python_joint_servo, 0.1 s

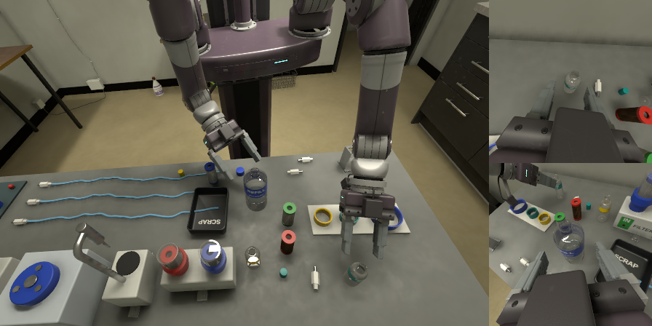R joints 0 18 74 100 -26 -65 -7, 399 -103 130, 70 39 -59, 49 -87 0, 88. L joints -3 64 20 73 -29 -27 15, 658 106 90, 70 -26 -66, -35 -94 0, 54. Torso joints 802. Base. Camera 793 -141 596, -66 7 -75, 19 98 -7
right.servo_j([0.008, 0.320, 1.293, 1.753, -0.453, -1.136, -0.120])
right.gripper.move(0.088)
left.servo_j([-0.055, 1.120, 0.354, 1.271, -0.506, -0.478, 0.255])
left.gripper.move(0.054)
torso.move(0.802)
base.move(0.000, 0.000, 0.000)

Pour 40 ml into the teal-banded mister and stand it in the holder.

right.servo_j([0.002, 0.445, 1.333, 1.624, -0.445, -1.191, -0.134])
left.servo_j([-0.075, 1.244, 0.303, 1.148, -0.522, -0.431, 0.294])
left.gripper.move(0.052)
